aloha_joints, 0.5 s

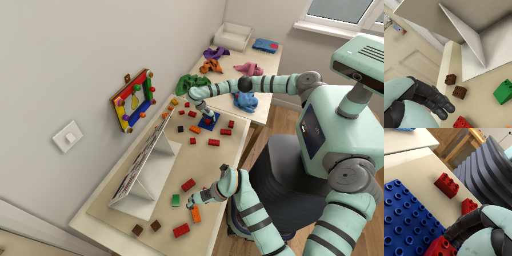R joints 63 39 -51 55 147 -144 -80, 496 -259 31, -1 -1 -100, -96 28 1, 26, tips 13 20 104, 17 59 105, 3 59 105. L joints 48 67 -37 122 77 -110 112, 502 285 159, 1 0 -100, -93 -37 0, 41, tips 13 -12 105, 18 -66 106, 4 -67 105. Torso joints 221. Base. Camera 539 528 868, 4 -65 -76, -99 -14 6
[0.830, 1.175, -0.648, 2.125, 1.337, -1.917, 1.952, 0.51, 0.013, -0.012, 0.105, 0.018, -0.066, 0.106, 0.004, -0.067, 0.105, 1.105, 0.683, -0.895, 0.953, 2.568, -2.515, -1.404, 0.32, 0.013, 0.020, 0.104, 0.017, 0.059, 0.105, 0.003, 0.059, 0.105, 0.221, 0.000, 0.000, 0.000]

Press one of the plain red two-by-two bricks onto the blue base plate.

[0.831, 1.177, -0.646, 2.127, 1.339, -1.918, 1.954, 0.51, 0.013, -0.012, 0.105, 0.018, -0.065, 0.105, 0.004, -0.067, 0.105, 1.110, 0.696, -0.906, 0.973, 2.590, -2.517, -1.389, 0.14, 0.014, 0.040, 0.098, 0.017, 0.044, 0.101, 0.003, 0.052, 0.103, 0.220, 0.000, 0.000, 0.000]
